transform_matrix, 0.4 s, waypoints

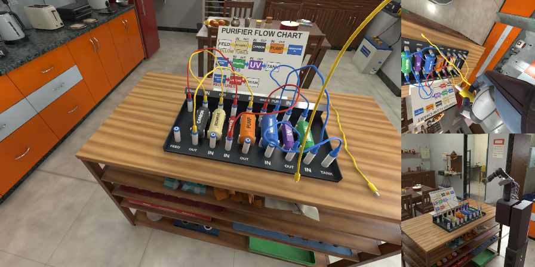R 472 -254 547, 94 -7 -34, -14 83 -54, 1, tips 16 30 89, 15 51 90, 5 38 53, -9 36 47, -18 35 43. Base. Head 10 46. Camera 131 14 607, 69 12 -72, 18 -98 0
matrix: -0.318 -0.136 0.938 0.472 -0.557 0.827 -0.068 -0.254 -0.767 -0.545 -0.339 0.547; gripper: 0.001; thumb: 0.016 0.030 0.089; index: 0.015 0.051 0.090; middle: 0.005 0.038 0.053; ring: -0.009 0.036 0.047; little: -0.018 0.035 0.043
base: 0.000 0.000 0.000
head: 0.179 0.798

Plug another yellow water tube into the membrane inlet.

matrix: -0.317 -0.136 0.939 0.472 -0.556 0.828 -0.068 -0.256 -0.768 -0.543 -0.338 0.547; gripper: 0.000; thumb: 0.019 0.047 0.080; index: 0.019 0.034 0.079
base: 0.018 0.031 -0.045
